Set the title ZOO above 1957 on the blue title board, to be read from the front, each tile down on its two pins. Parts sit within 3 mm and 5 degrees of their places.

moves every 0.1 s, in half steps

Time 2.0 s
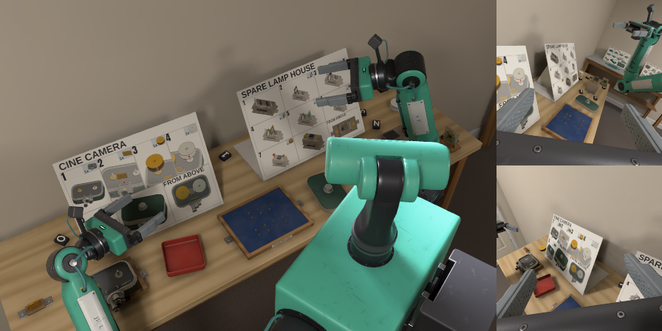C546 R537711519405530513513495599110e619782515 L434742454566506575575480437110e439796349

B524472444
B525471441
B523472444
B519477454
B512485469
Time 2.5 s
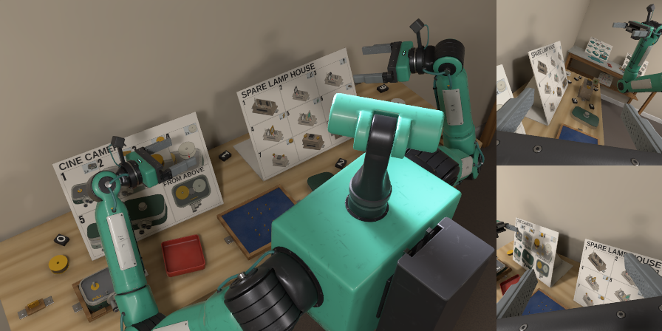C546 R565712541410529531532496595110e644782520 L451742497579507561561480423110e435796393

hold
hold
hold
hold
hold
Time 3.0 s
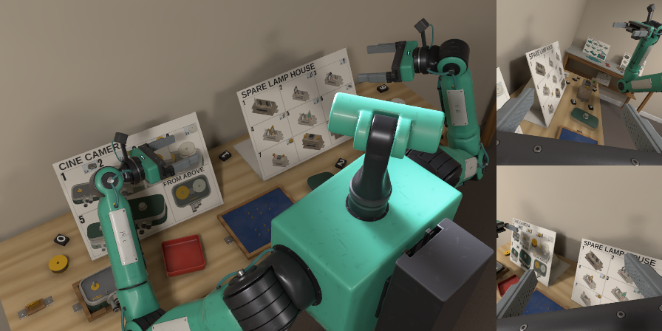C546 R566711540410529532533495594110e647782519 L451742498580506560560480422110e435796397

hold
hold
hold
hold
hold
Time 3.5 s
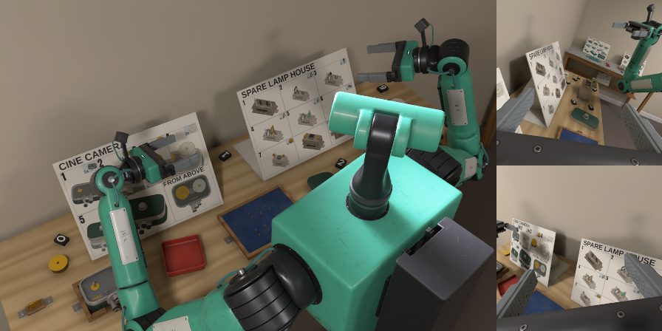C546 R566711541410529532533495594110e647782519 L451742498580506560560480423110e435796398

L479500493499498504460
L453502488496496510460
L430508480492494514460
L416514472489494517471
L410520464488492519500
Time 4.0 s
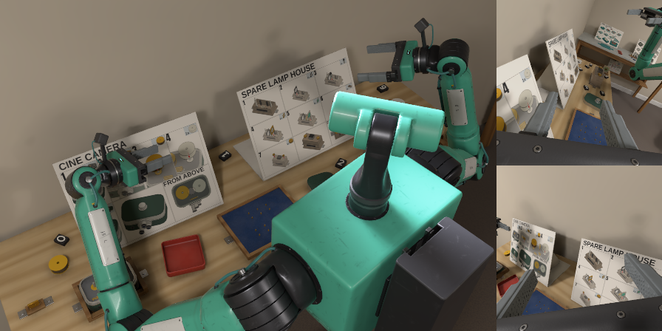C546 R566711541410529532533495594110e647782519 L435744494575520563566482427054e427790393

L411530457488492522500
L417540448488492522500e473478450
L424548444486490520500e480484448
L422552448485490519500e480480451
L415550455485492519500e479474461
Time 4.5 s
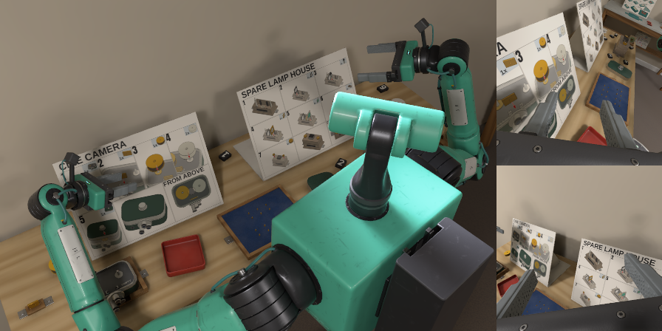C546 R566711540410529532533495594110e647782519 L412757480564541565575486435054e420784379

L413552464485492522500e480472472
L412550471484492520500e480472481
L409548474485492519500e479470491
L408548478485492519500e480468498
L406548482482490519500e480466509
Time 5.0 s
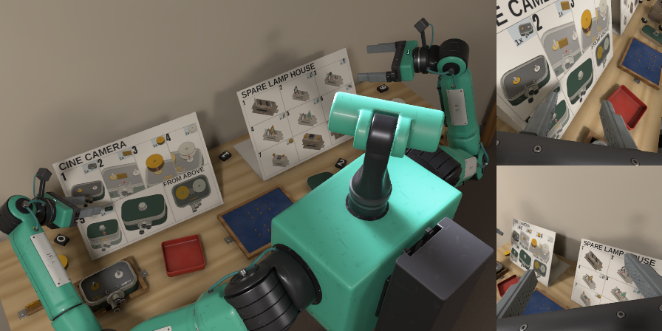C546 R566711540410529532533495594110e647782520 L387771473550561561581491442054e414776374

L404546488482490519500
L402544495482492519500
L404544502482492519500
L408546509482490519500
L413552513482490519500
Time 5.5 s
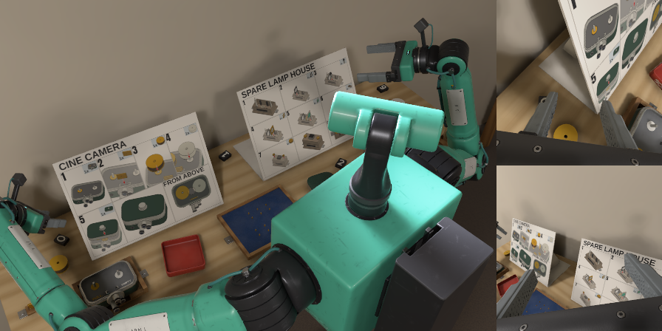C546 R566711540410529532533495594110e647782519 L360784473535577553587495451054e409765382

L428566520481490517500
L445580523481490517500
L469584523482492516500
L486578520486494514500
L496562516489494512500
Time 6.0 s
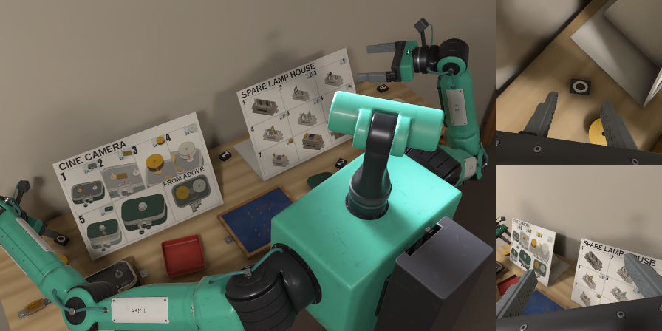C546 R566711541410529532533495594110e647782519 L349806478521589541590499457054e409761395

L502544510492494509500
L504522504494496506500
L504506501
hold
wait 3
L503496497
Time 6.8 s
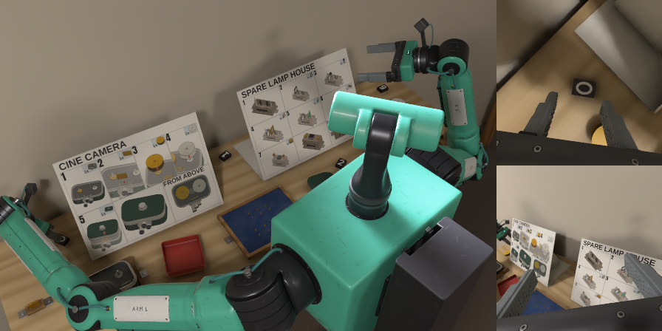C546 R566711541410529532533495594110e647782519 L350810480517591538591500459054e410763397

hold
hold
hold
L506506500
L511514503
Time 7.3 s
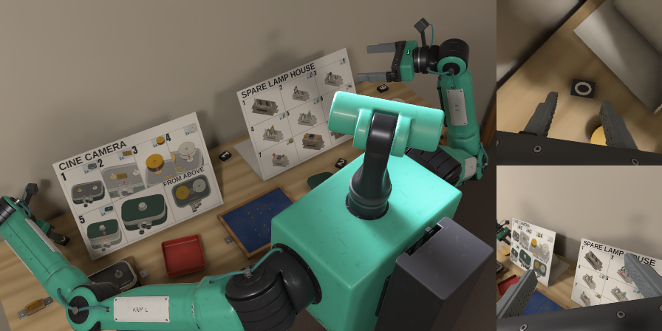C546 R566711541410529532533495594110e647782519 L350811480517591539591500459054e410763396

L516524507e512518511
L516532510e512518514
L513534512501500499500e510512518
L509532511
L507524510
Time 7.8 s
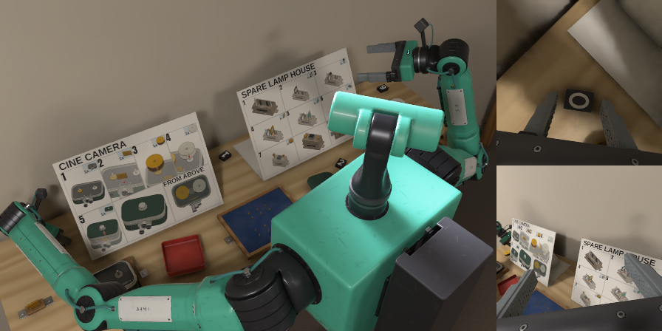C546 R566711541410529532533495594110e647782519 L353819483518590539591500459054e413767399

L504516504
L501506501
hold
hold
hold
L501498499500500500475
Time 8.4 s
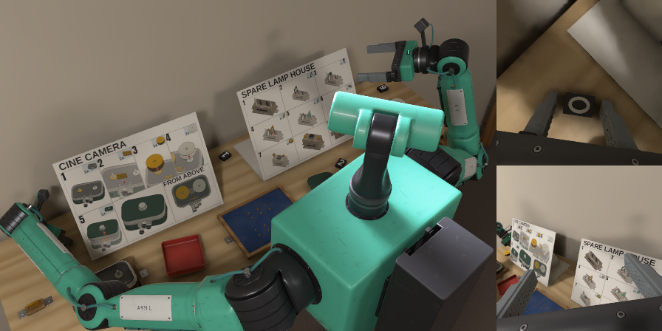C546 R566711541410529532533495594110e647782519 L354822484517590539591500459054e413768400

hold
hold
hold
L503490497
L503476497
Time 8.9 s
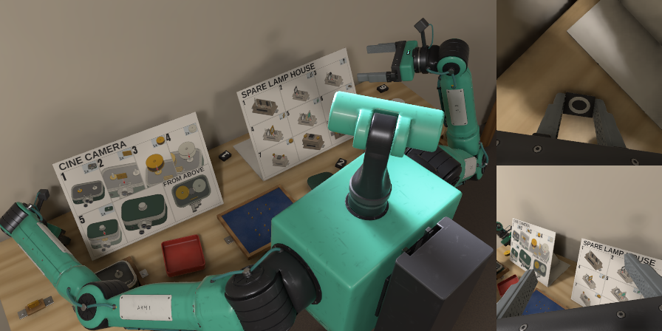C546 R566711541410529532533495594110e647782519 L354821484518590539591500459036e413768400

L500460497500500500504
L500446497
L501440499
L501436499
L501432499
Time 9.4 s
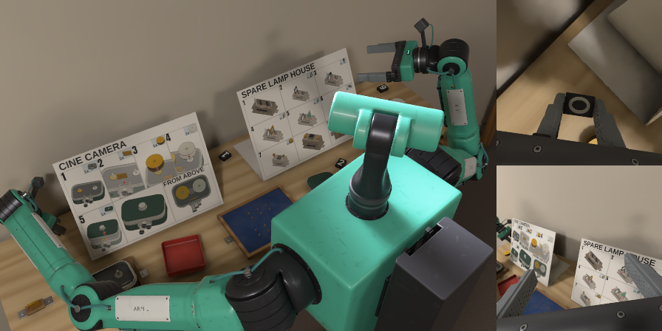C546 R566711540410529532533495594110e647782519 L354807484517591539591500459036e411764397

L501432499
L504424498
L510412496e492478500
L517410491
L525418488
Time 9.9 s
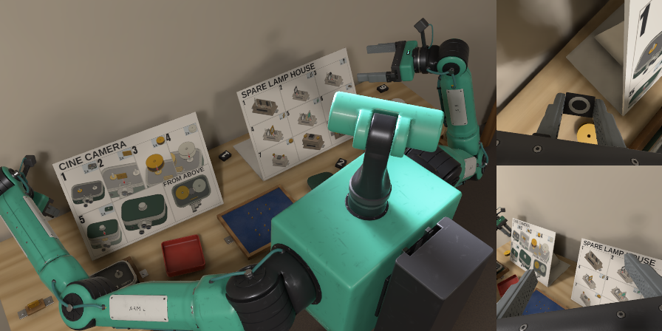C546 R566711541410529532533495594110e647782519 L356786483517591539591500459036e408758395

L534428488500500500500
L541440486
L553448482
L570456476
L586468471
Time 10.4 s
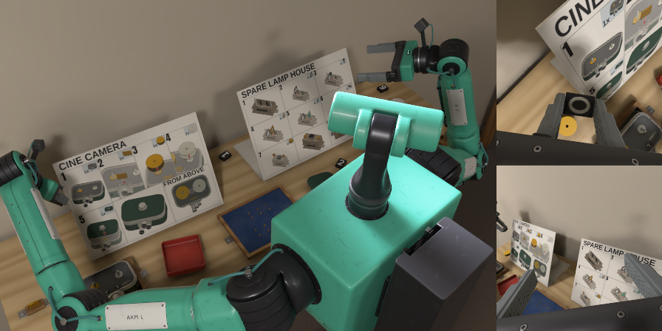C546 R566711541410529532533495594110e647782519 L369770479517591539592500460036e406758387

L597480468501502499500e501516443
L603490468500506497500e501512443
L607498469500510497500
L608500476500512497500
L607500480499512499500
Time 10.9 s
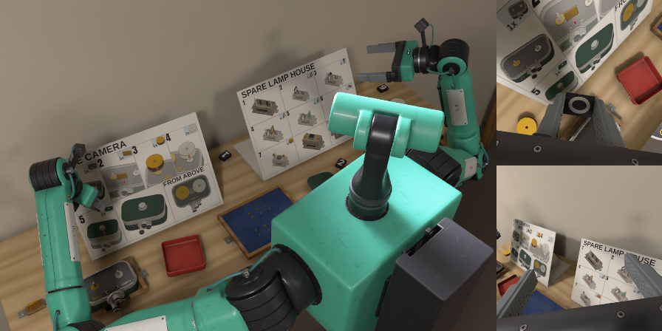C546 R566711540410529532533495594110e647782520 L397767472519591538589500454036e408763373

L610500486500512500500
L610500492501512499500e500496486
L609498496500512497500e497492494
L609498499500512497500e502506516
L610500506501512499500e508518535
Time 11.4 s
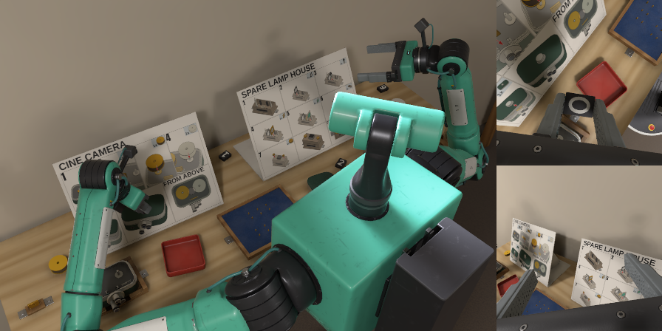C546 R566711540410529532533495594110e647782519 L426767470523591535584500445036e408764371

L611500512500512500500
L609498516500512500500
L607498519501512499500
L605496523501512499500e507502568
L604496530500512500500e503488575
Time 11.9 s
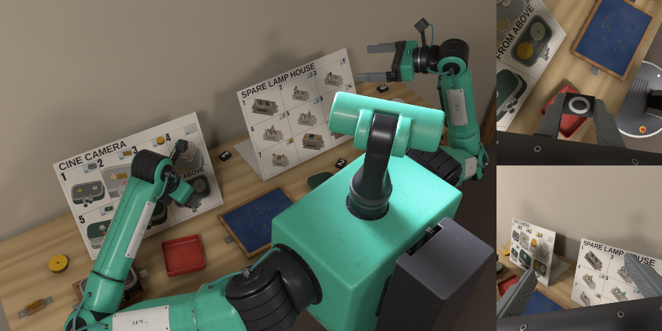C546 R566711541410529532533495594110e647782519 L456767476527591533577500436036e410767386

L599498539500512500500e512492586
L596498547501512499500
L589500554501510499500
L582500565501510499500
L572514569501512499500
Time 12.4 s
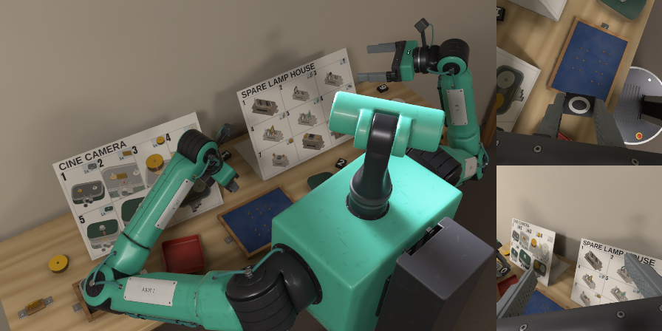C546 R566711541410529532533495594110e647782519 L481767491530591529570500428036e417767412

L561536566500512500500
L549560555500510500500
L535582539503510500500
L523598522503510500500e528550491
L512604511501512499500e524552478
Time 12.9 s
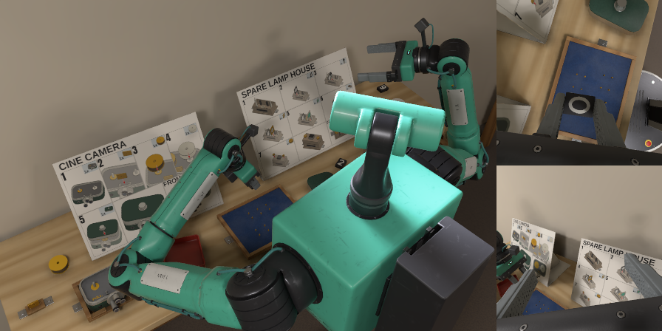C546 R566711541410529532533495594110e647782519 L494786505533591526562500421036e427774422

L506602503501510499500
L501592499501508501500
L498576496500508500500
L498558496500506500500
L500536497500504500500
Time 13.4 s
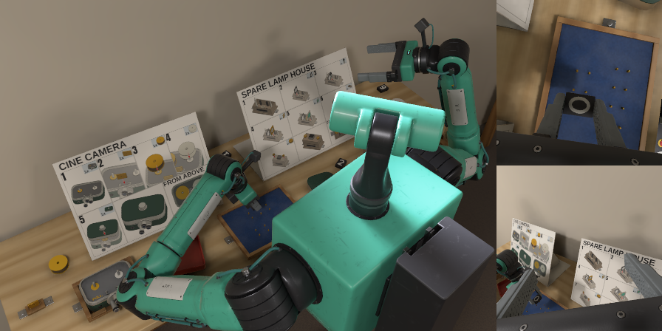C546 R566711541410529532533495594110e647782519 L495809506535591523555500416036e430783415

L500514497
hold
hold
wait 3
L498498496
hold
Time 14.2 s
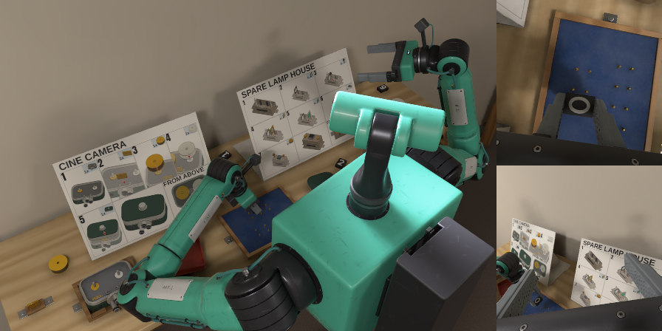C546 R566711541410529532533495594110e647782519 L495811506535591523554500416036e430784415

hold
hold
L501500499
L506502500
L509502503
L509502503
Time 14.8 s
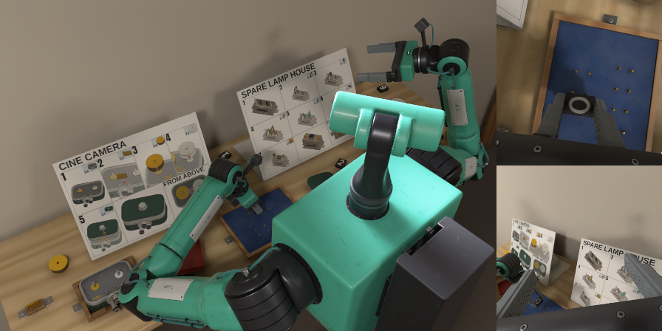C546 R566711541410529532533495594110e647782519 L496812506535591523554500416036e431784415

L507504501
L507504501
L507504501
L507506501
L507508501
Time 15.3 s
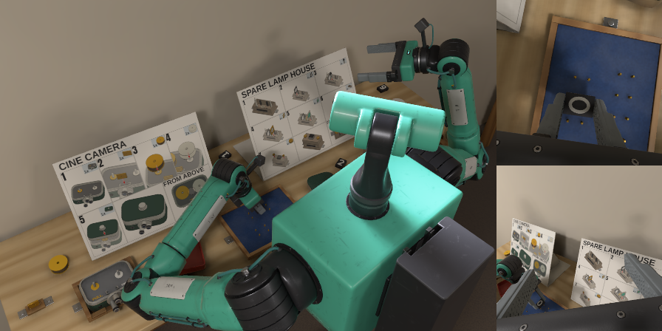C546 R566711541410529532533495594110e647782519 L498814507535591523554500416036e432785417

L506508500
L504508498
L501508499
L501508499
L500508497
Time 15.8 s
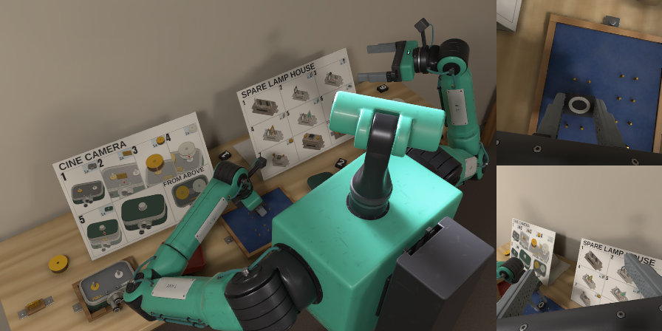C546 R566711541410529532533495594110e647782519 L499817508535591523554500416036e433786417

L500508497
L500506497
L500506497
L500504497
hold
hold
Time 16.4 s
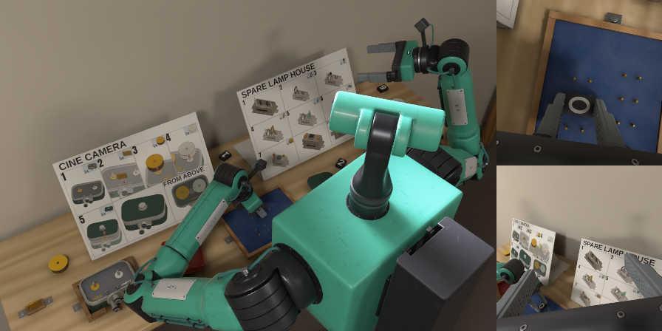C546 R566711541410529532533495594110e647782519 L499819508536591523554500416036e434787416

L500500497500500500530
hold
hold
hold
L499492499
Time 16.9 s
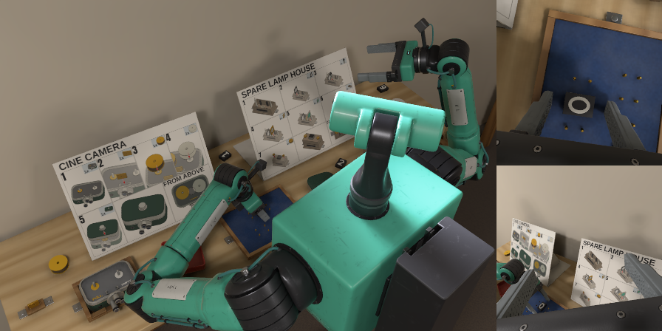C546 R566711541410529532533495594110e647782519 L499819508536591522554500416066e434787416

L499480499
L499468501501496501500
L496464507501488501500
L490468513501478499500
L486472520501468499500
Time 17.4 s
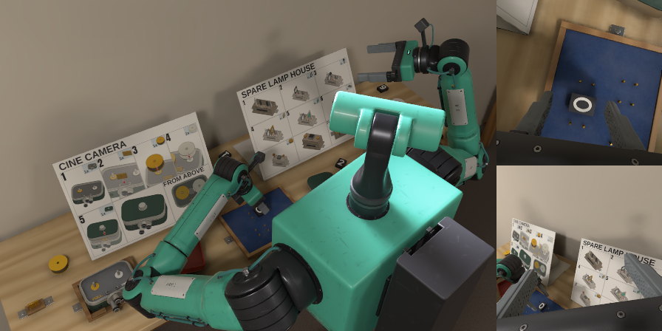C546 R566711541410529532533495594110e647782519 L497812510533591526562500421066e433785418

L485476524500464500500e512506511
L484482526500464500500
L482484527500464500500
L482486530501464501500
L482488530501464501500
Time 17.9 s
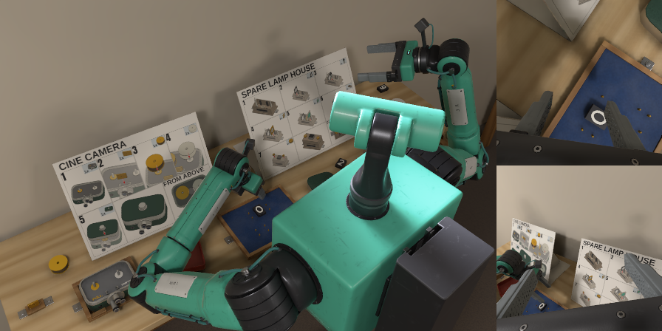C546 R566711541410529532533495594110e647782520 L493807518522591536585500447066e436785421

L481490529503464500500
L481490529503464500500
L479490530500464500500
L481492532500462500500
L482494530501462501500
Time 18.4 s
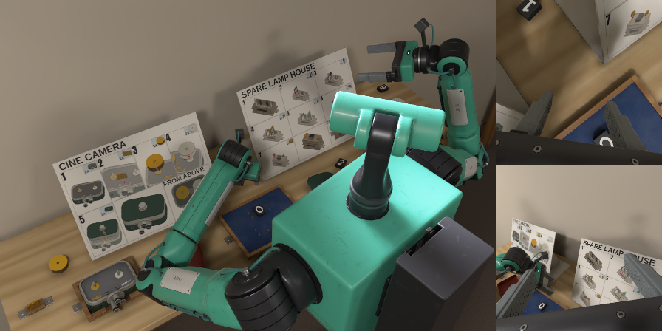C546 R566711541410529532533495594110e647782520 L487805527509590542598500480066e440785427

L481494529501464501500
L481494529501464501500
L481496529501464501500
L479498527501464501500e515490525
L479498527503464500500e506478528
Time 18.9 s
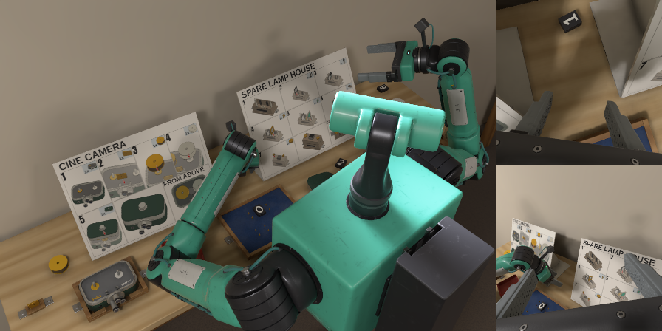C546 R566711541410529532533495594110e647782520 L482804535493590542599500514066e445784433

L479500527503464500500e499468530
L481502526501464501500e495458534
L481502526500464500500e492452537
L479504530500468500500e494448538
L473508540501480501500e502456535
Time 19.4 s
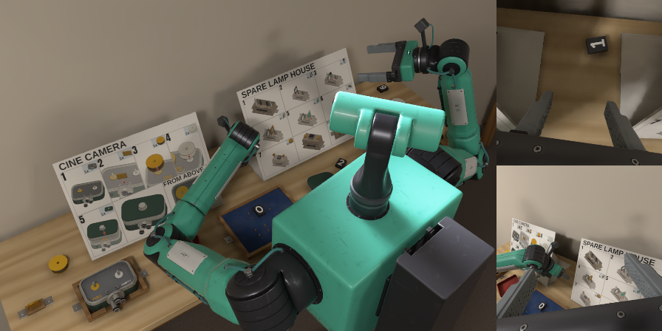C546 R566711541410529532533495594110e647782520 L476806544479590538589500547066e443773442

L470512549501490501500
L469516550500496500500
L471518550
L474518544
L478516537
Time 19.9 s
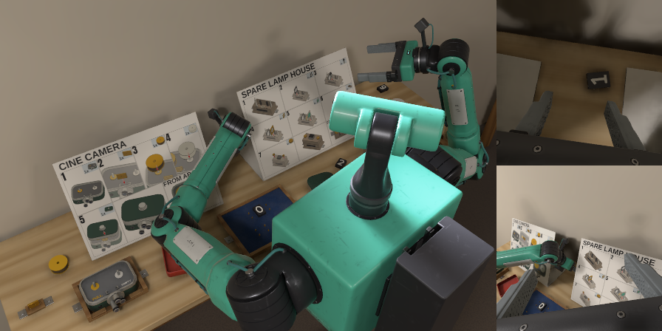C546 R566711541410529532533495594110e647781520 L468811558477590537586501551066e449767450

L481512529
L489508517
L494502506
hold
hold
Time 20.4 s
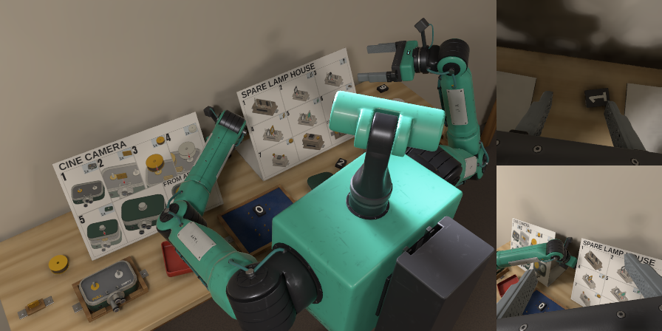C546 R566711541410529532533495594110e647781520 L465813563477590538586501551066e451766452

hold
L501504499500500500538
L501512501501500499500
L500518506
L499522507
